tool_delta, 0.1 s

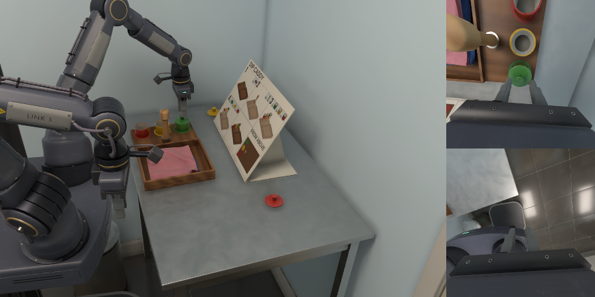R -210 629 691, 0 100 0, 9 0 -100, 22. L -141 797 1432, 1 100 0, -30 0 95, 38. Base. Camera 900, 1 56 83, 100 -2 0

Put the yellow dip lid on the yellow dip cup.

R500500500500500500500 L477517487500495502505 B500500500
